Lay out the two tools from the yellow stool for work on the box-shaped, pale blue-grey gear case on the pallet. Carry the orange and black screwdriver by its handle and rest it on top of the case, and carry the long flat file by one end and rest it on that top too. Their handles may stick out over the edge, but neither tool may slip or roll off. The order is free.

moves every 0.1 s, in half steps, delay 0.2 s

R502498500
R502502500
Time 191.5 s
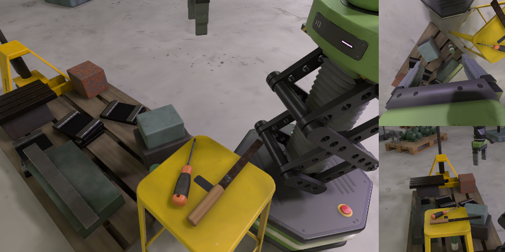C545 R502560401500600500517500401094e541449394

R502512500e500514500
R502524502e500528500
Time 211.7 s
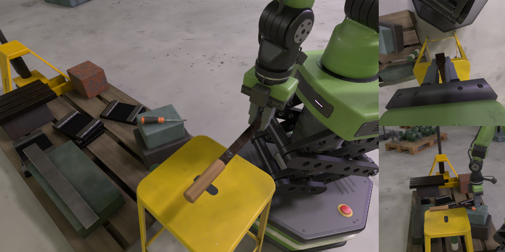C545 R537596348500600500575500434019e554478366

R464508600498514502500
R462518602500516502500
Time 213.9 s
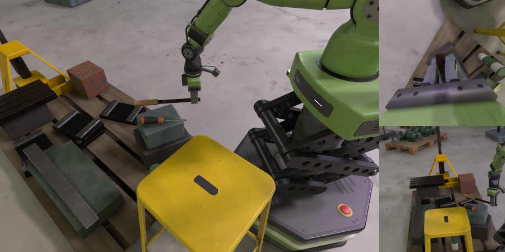C545 R500658444501600499505499400019e530542425

R496542498
R498530498
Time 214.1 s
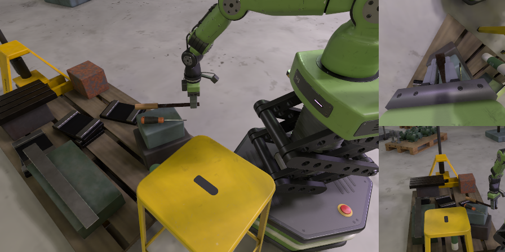C545 R500665445501600499504499400019e531551425

R498522498
R498516498
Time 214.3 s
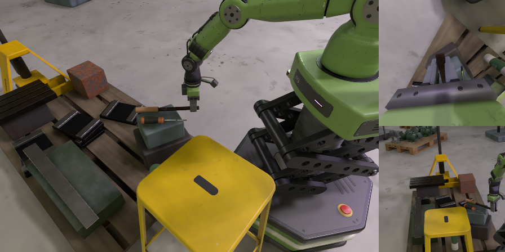C545 R500670445501600499504499400019e532557425

R498510500
hold
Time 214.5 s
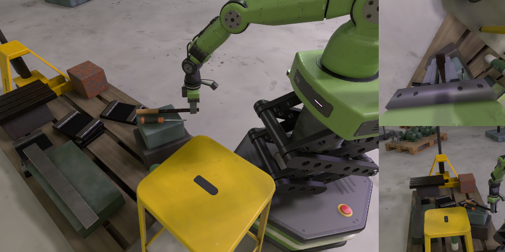C545 R499672445500600500504499400019e533561425

hold
hold
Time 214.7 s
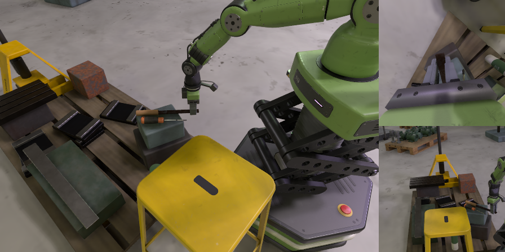C545 R499673445500600500504500400019e534563424

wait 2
R500496498
hold
R498498498
hold
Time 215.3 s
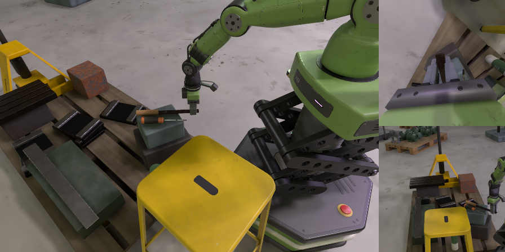C545 R499673445500600500504500400019e534563424

hold
R502498500502500500522
